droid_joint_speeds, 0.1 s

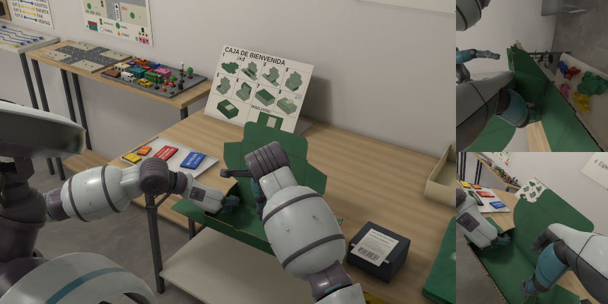R joints 85 36 -47 114 44 -81 32, 754 -56 133, 10 4 -99, 89 44 11, 77, tips 21 10 154, 29 107 155, 6 107 155. L joints 66 43 -42 112 49 -42 -61, 792 100 34, 83 -1 -56, 1 100 -1, 0, tips 19 -50 152, 30 -68 154, 6 -67 153. Torso joints 367. Base. Camera -97 -578 898, 68 51 -52, 60 -80 -1

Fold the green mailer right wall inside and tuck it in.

[-0.57, 0.44, 0.29, 0.69, -1.06, 0.42, 0.69, 0.33, 0.000, 0.000, 0.000, 0.000, 0.000, 0.000, 0.000, 0.000, 0.000, 0.00, 0.00, 0.00, -0.01, 0.01, 0.01, -0.01, 1.00, 0.000, 0.000, 0.000, 0.000, 0.000, 0.000, 0.000, 0.000, 0.000, 0.000, 0.000, 0.000, 0.00]
